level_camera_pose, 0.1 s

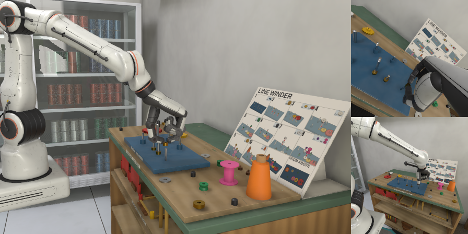R -23 296 1005, 0 100 0, 92 0 38, 2, tips 24 48 155, 26 79 157, 9 64 90, -15 61 80, -31 59 72. Base. Camera 389, 0 20 98, 100 -2 0
R494574501500600500592500538002t500500500i500500500m500500500r500500500l500500500 B500500500

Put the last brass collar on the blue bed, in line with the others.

R494574501499600500592501538000t501506498i501494498l501500500
